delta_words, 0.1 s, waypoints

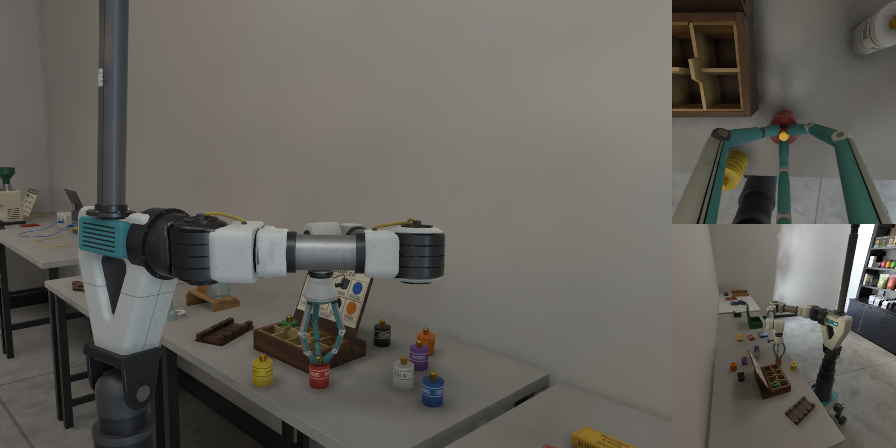R -34 539 1319, -1 100 0, 24 0 -97, 12, tips 0 -13 199, 10 6 199, -12 7 199. Base. Camera 610, 0 16 99, 100 -1 0

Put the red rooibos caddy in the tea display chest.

R right 1 up 66 away 26 tipaway 0 close 12t500516494i480487491m521488491 B500500500
